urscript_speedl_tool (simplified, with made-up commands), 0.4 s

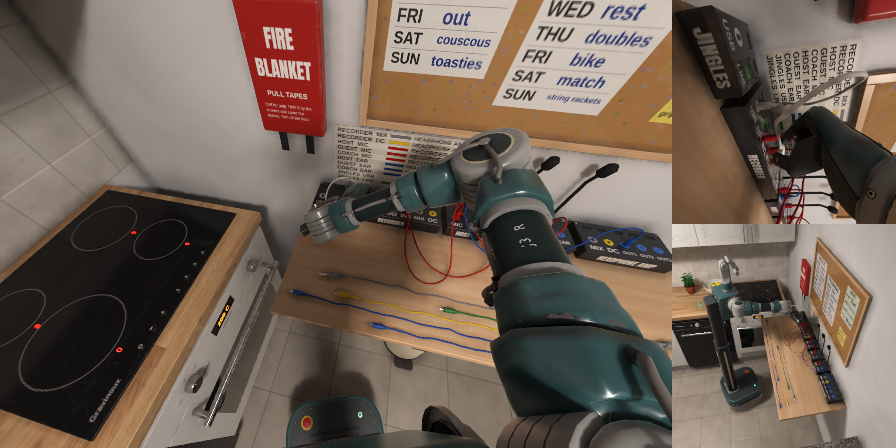R 101 528 477, 72 66 21, -1 -29 96, 4, tips 15 33 124, 16 60 125, 7 44 65, -10 42 58, -22 41 52. Base. Head -7 52. Camera 1537, 0 79 62, 100 0 0

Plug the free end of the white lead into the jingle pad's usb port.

speedl(in_tool([-0.003, -0.005, -0.070, 0.19, 0.64, 0.22]), a=5)
rq_move(255)
set_thumb([0.000, 0.000, 0.000])
set_index([0.000, 0.000, 0.000])
set_middle([0.000, 0.000, 0.000])
set_ring([0.000, 0.000, 0.000])
set_little([0.000, 0.000, 0.000])
set_base([0.000, 0.000, 0.000])
set_head([0.00, 0.00])
